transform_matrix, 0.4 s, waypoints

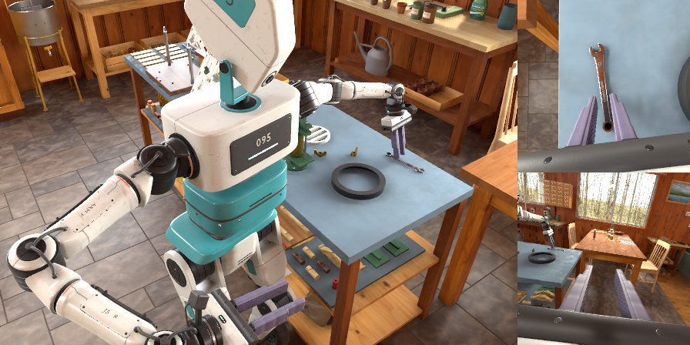R 444 -219 337, 16 98 -14, 99 -16 0, 40. L 111 793 34, 29 -1 -96, -5 -100 -1, 23. Base. Camera 809 -642 1037, -59 56 -59, 69 72 -1
right matrix: 0.019 0.987 0.161 0.444 0.140 -0.162 0.977 -0.219 0.990 0.004 -0.142 0.337; gripper: 0.040
left matrix: 0.956 -0.053 0.290 0.111 -0.054 -0.999 -0.007 0.793 0.290 -0.009 -0.957 0.034; gripper: 0.023
base: 0.000 0.000 0.000

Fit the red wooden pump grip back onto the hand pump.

right matrix: 0.019 0.986 0.164 0.443 0.140 -0.165 0.976 -0.219 0.990 0.005 -0.141 0.337
left matrix: 0.956 -0.053 0.290 0.111 -0.053 -0.999 -0.008 0.792 0.290 -0.008 -0.957 0.127
